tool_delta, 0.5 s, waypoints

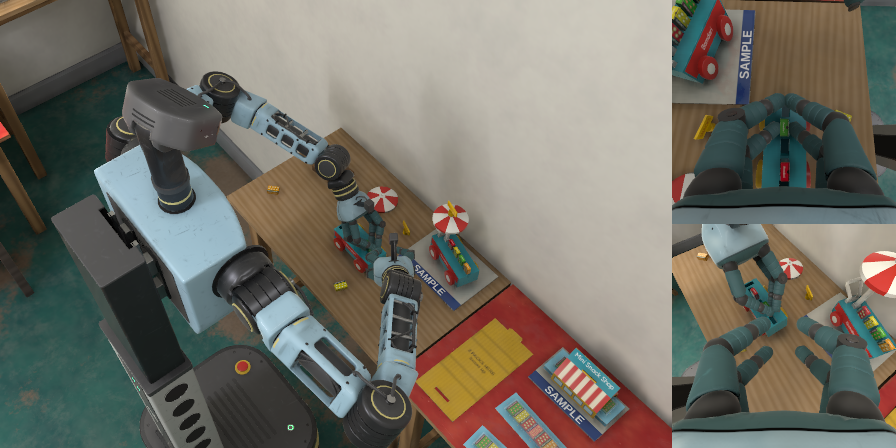R 97 1424 921, -5 64 76, 100 0 6, 26, tips 19 -21 131, 19 21 131, -19 21 131, -19 -21 131. L 61 1495 1013, 40 77 -50, -78 -1 -63, 0, tips 19 7 130, 19 -6 130, -19 -10 131, -19 12 131. Base. Camera 1578, -1 81 58, 100 2 0

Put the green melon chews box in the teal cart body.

R500500500500500500499t500501500i500500500m500500500r500500500 L498499501500500500525t500517501i500483501m500487500r500511500 B500500500
